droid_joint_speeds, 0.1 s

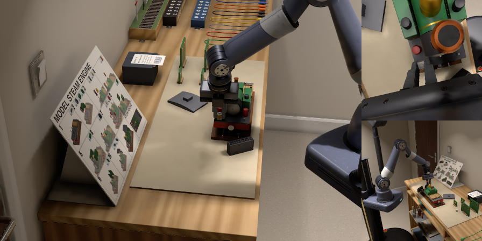R joints -53 39 89 -21 56 106, 385 318 933, 22 -20 -96, -66 -75 0, 13. Torso joints 517. Base. Camera -872 1251 1904, 71 -45 -54, -53 -85 0

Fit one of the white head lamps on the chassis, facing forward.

[0.00, 0.00, 0.00, 0.00, 0.00, 0.00, 0.79, 0.000, 0.000, 0.000, 0.00]
